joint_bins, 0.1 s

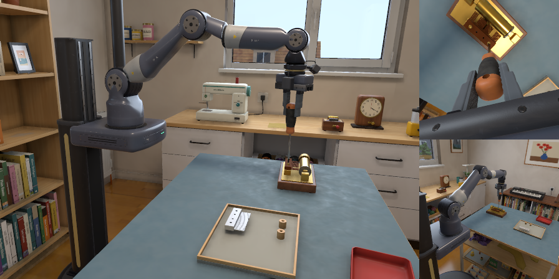R joints 2 61 32 1 87 116, 701 -22 247, 1 1 -100, 88 -47 0, 31. Torso joints 580. Base. Camera 779 -1085 422, -31 92 -26, 95 32 2

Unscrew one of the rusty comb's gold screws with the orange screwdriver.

128 128 128 127 127 109 50 128 128 128 128
